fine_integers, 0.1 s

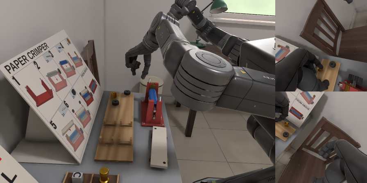R 431 -332 188, 0 0 -100, 100 1 0, 58, tips 15 10 124, 23 83 125, 7 83 125, -10 40 66, -22 39 59. L 510 -125 128, 1 1 -100, -74 67 0, 18, tips 15 -24 124, 15 -70 126, 7 -44 74, -10 -40 66, -22 -39 59. Base. Camera 522 616 423, -2 -89 -45, -100 -1 7
43134,-33176,18764,-22110,-22290,-31,5838,1489,1002,12383,2334,8343,12487,651,8338,12482,-1021,3980,6609,-2171,3934,5922,51007,-12512,12797,-12662,28634,150,1785,1505,-2404,12413,1497,-6995,12565,663,-4383,7399,-1011,-4034,6591,-2154,-3926,5945,0,0,0

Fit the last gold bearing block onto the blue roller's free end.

43117,-33176,18763,-22106,-22287,-38,5828,1497,1012,12385,2331,8362,12488,648,8353,12484,-1026,3972,6610,-2158,3934,5858,52220,-12606,12871,-14958,27427,131,1827,1490,-2417,12412,1481,-6977,12561,659,-4394,7422,-1015,-4007,6531,-2097,-3923,5893,1,4,1
